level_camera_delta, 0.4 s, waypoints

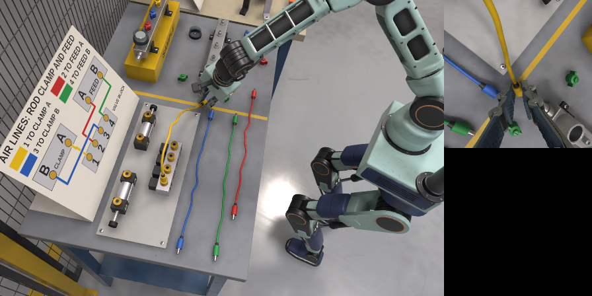R 33 904 693, -23 94 23, -69 -33 65, 15. Camera 936, 8 86 50, 100 -10 0

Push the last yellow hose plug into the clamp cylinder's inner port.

R498479496495501504492
